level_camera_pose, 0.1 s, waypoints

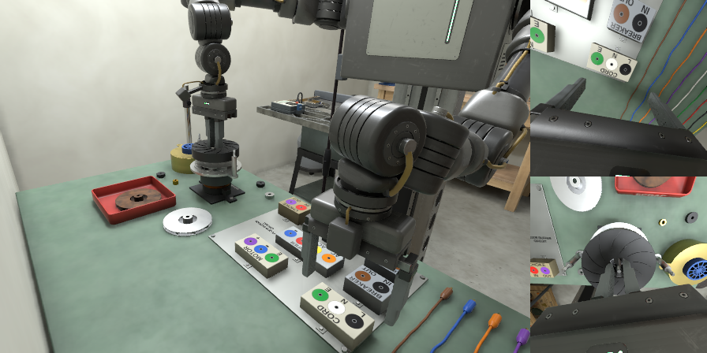R -123 251 787, 0 100 0, -83 0 56, 16. L 118 294 317, 0 100 0, 74 0 -67, 110. Base. Camera 1253, 1 40 92, 100 -3 0
R469563447500600500417500556016 L529573329500600500574500433110 B500500500

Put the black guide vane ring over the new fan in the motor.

R470566447499600499417500556019 L530573329
